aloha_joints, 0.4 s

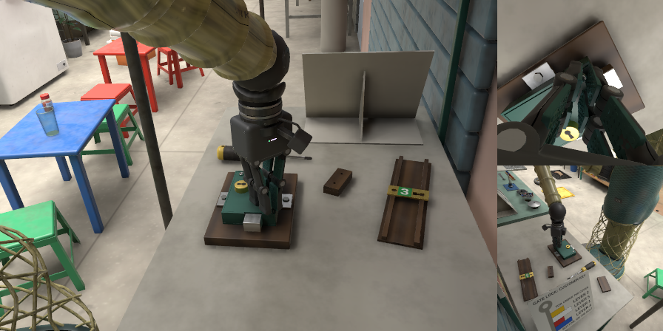R joints 114 34 51 110 -77 -61 -51, 690 -120 861, -1 -1 -100, -89 -45 2, 8. Torso joints 612. Camera 638 -699 1276, 4 85 -52, 99 -10 -8
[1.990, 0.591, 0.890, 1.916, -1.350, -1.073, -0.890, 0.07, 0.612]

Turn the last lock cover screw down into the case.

[2.029, 0.553, 0.830, 1.891, -1.285, -1.022, -0.058, 0.00, 0.612]
